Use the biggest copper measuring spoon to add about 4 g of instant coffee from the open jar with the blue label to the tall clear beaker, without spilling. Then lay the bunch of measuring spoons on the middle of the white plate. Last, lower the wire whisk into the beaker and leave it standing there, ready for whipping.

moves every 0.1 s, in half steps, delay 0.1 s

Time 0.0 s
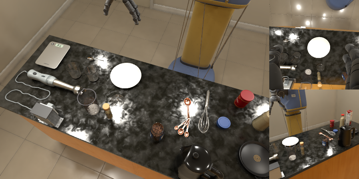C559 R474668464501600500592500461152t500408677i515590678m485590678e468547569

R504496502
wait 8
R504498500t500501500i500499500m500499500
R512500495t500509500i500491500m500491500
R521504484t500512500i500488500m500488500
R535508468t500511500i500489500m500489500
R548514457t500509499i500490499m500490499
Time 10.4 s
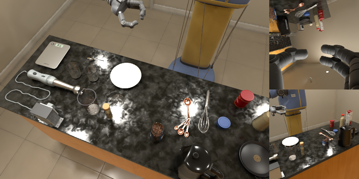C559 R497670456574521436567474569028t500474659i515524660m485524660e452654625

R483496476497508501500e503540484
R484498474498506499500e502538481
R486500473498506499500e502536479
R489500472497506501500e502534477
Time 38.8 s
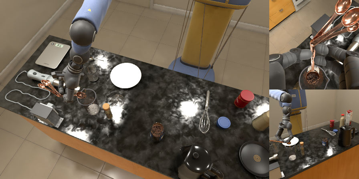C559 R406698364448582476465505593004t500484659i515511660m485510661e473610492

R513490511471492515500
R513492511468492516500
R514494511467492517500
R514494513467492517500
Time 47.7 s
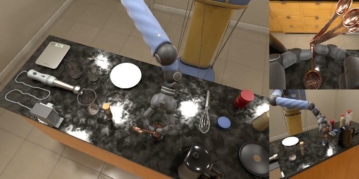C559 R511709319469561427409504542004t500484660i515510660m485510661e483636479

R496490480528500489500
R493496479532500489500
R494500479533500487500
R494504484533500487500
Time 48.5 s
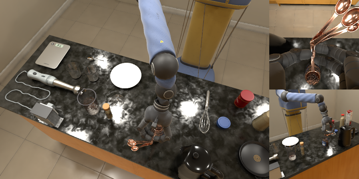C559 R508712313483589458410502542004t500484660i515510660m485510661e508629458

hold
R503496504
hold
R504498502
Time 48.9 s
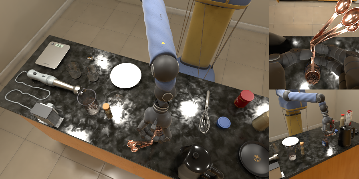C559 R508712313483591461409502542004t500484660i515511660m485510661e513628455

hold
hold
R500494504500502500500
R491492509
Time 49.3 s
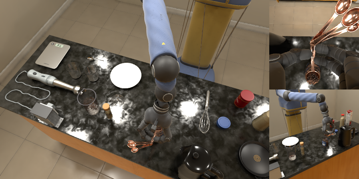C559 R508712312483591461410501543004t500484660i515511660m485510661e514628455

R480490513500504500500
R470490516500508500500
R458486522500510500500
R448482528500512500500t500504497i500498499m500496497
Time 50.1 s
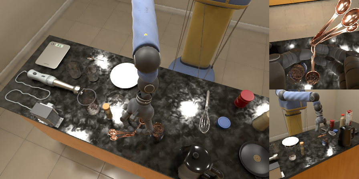C559 R485707323477591464418502557004t500484659i515511660m485510661e501625463

R434482535502516501500
R433484536501516503500
R436486536499516502500
R433486536500516500500
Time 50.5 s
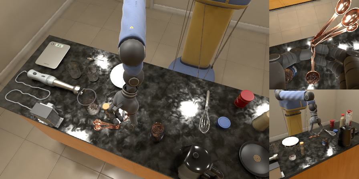C559 R469704330473590467425502566004t500484659i515511660m485510661e495623468

R433486536500516500500
R433488536502516501500
R435490537502516501500
R436490536499514502500
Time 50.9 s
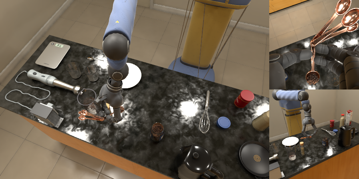C559 R454702338469591471434501575004t500484659i515511660m485510661e490622472

R433490536499516502500
R432490538500516500500
R435492537500516500500
R434492539502516501500
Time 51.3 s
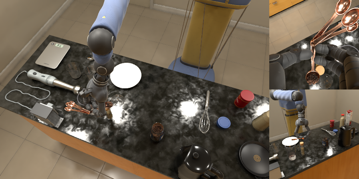C559 R438701346466591475444502582004t500484659i515511660m485510661e486621476

R436494540501516503500
R436494540499516502500
R436496540500516500500
R436496540500516500500
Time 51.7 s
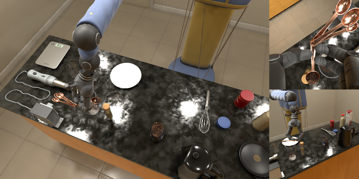C559 R422701354463591479454502589004t500484659i515511660m485510661e484621478

R442496536501514503500
R448496535501514503500
R459496529500512500500
R469496523500508500500
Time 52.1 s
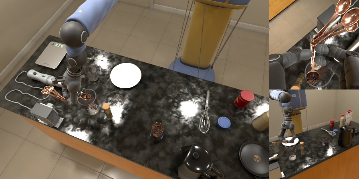C559 R410701361461591483463501593004t500484659i515511660m485510661e484621477

R482496518499506502500
R494496513
R500496509
hold
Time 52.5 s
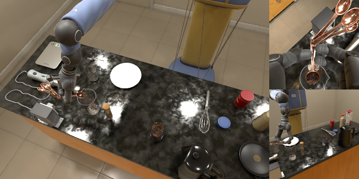C559 R405701363460590484466502594004t500484659i515511660m485510661e485621477

hold
hold
hold
R507496508
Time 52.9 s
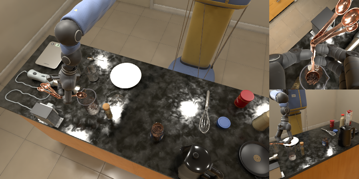C559 R405701363460590484466502594004t500484659i515511660m485510661e485621477

R508496511
hold
hold
hold
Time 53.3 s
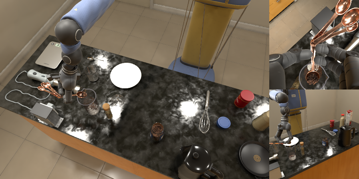C559 R405701364460590484466502594004t500484659i515511660m485510661e483621479

R507494504497500501500
R506494505494500504500
R507492508487498509500e447526554
R507490508481496511500e434534572
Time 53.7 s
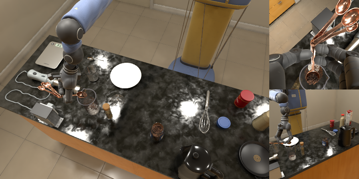C559 R406700364457588479465505594004t500484659i515511660m485510661e475623487

R506488510478494514500
R512486508474494516500
R514490509472494517500
R514490509469494518500
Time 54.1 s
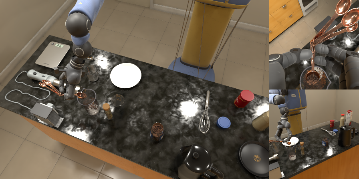C559 R407698365448577462460518590004t500484659i515511660m485510661e460628508

R512492512469494518500
R512492512470492516500
R514494513470492516500
R513494515471492519500
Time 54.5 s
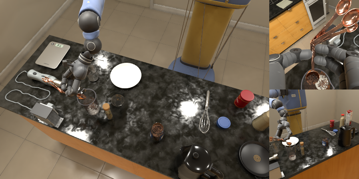C559 R408697367442561446454530584004t500484659i515511660m485510661e453633522

R514496518471492519500
R515496519469494518500
R515496519469494518500
R515498519469492518500
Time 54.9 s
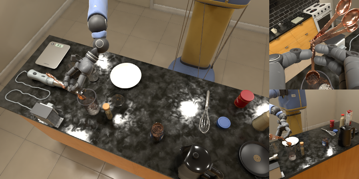C559 R411696370437540433446540574004t500484659i515511660m485510661e448637538

R515498520468492520500
R515500523470492521500
R516502521470494521500t500503499i500497499
R515502520468494520500
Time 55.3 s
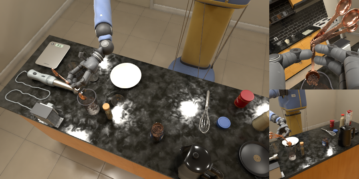C559 R414696374437513423436548560004t500484659i515511660m485510661e446642547

R514504522468494520500
R514504522468494520500
R515504520468494520500
R513506520470494521500e520550454
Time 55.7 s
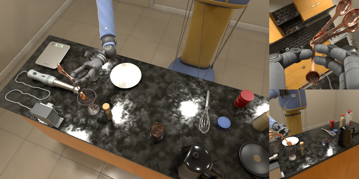C559 R417696379441487420427551545004t500484659i515511660m485510661e448650543

R513506520472496520500e523552449
R512504517473496518500
R510502512480496515500
R507502508487498509500e517546479
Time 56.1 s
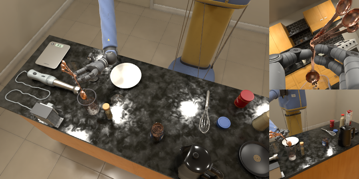C559 R419698383447467422420549534004t500484659i515511660m485510661e451658536

R507498504491500505500e512536488
hold
hold
hold
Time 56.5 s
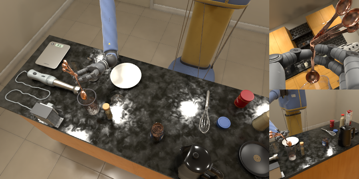C559 R419698383448463423419549532004t500484659i515511660m485510661e452662535

hold
hold
R501494498
hold
hold
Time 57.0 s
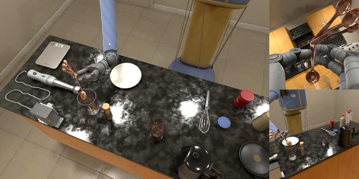C559 R419698382448463423419549532004t500484659i515511660m485510661e453662535

hold
R504492502507500499500
R508488502515502496500
R512482503523504493500
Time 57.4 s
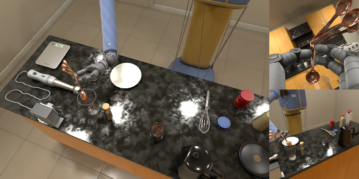C559 R419697382447466422419548534004t500484659i515511660m485510661e451659538

R515478501529504490500
R515478501534504490500
R517480502537504489500
R515482501537504489500e483442540
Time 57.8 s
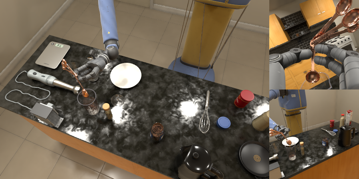C559 R421695382443484420424545546004t500484659i515511660m485510661e447650545

R513482500537504489500
R513484500535504488500
R513486500534504490500
R512486499532504489500
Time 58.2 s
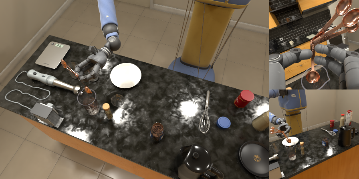C559 R423693382439510421429538560004t500484659i515511660m485510661e444639553

R512490499532504489500
R512492499534504490500
R512492499534504490500
R513494500535504488500
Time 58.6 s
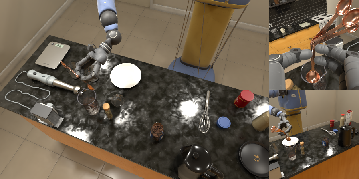C559 R425692382438532428434527570004t500484659i515511660m485510661e444635552

R514500503536504486500
R515504505537504487500
R519510511537502487500
R525518517537500484500
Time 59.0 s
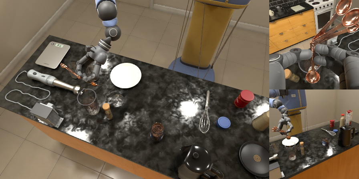C559 R427693382440554440437515576004t500484659i515511660m485510661e446632542

R531528524535496484500
R538538532533492483500
R547548541530488479500
R553554546527484477500e498502499
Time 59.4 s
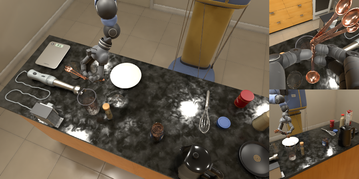C559 R435701389452576456434503576004t500484659i515511660m485510661e449629533

R556554550527482477500
R558550550527480477500
R560546549526480479500e499500497
R564542551528482480500
